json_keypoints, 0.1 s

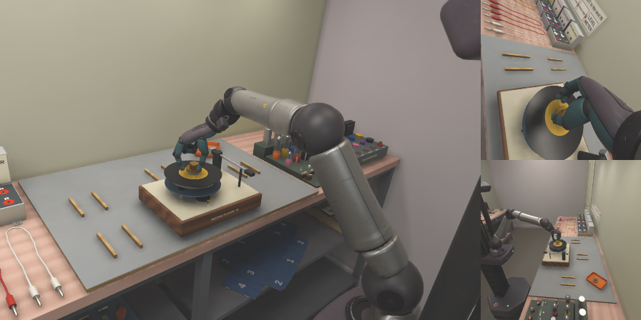R 655 82 176, 1 0 -100, 70 71 0, 31, tips 15 23 125, 24 70 125, 6 69 125, -10 40 66, -22 39 60. Base. Camera -115 644 637, 65 -64 -41, -66 -74 11
{"arm": {"points": [654.6, 82.0, 296.3, 637.3, 64.1, 176.2, 673.1, 100.2, 176.4], "thumb": [15.2, 23.5, 124.7], "index": [23.8, 69.6, 125.4], "middle": [6.4, 69.1, 125.4], "ring": [-9.9, 39.8, 65.7], "little": [-21.6, 38.7, 59.6]}, "base": [0.0, 0.0, 0.000]}

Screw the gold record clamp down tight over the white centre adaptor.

{"arm": {"points": [669.6, 35.4, 295.8, 652.3, 18.2, 175.7, 687.2, 53.2, 175.9], "thumb": [15.6, 24.7, 124.7], "index": [23.5, 68.9, 125.5], "middle": [5.7, 69.0, 125.5], "ring": [-9.9, 39.8, 65.6], "little": [-21.3, 39.5, 59.3]}, "base": [0.0, 0.3, 0.001]}
